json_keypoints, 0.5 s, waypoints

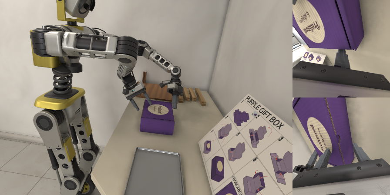R 413 40 912, 57 2 -82, -82 -2 -58, 68. L 586 86 912, 7 -57 -82, 53 72 -46, 0. Base. Camera 487 -885 1311, -7 93 -35, 99 11 10
{"right": {"points": [344.3, 37.8, 1010.2, 449.3, 40.7, 937.4, 377.3, 38.7, 886.7]}, "left": {"points": [578.2, 154.9, 1009.9, 591.5, 93.3, 907.3, 581.0, 78.9, 916.5]}, "base": [0.0, 0.0, 0.000]}

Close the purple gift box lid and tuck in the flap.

{"right": {"points": [354.2, -22.3, 1084.9, 466.3, -19.4, 1015.0, 373.9, -22.4, 954.3]}, "left": {"points": [558.5, 197.5, 1099.0, 592.2, 165.4, 981.9, 551.0, 107.3, 1011.4]}, "base": [0.1, 0.0, 0.000]}
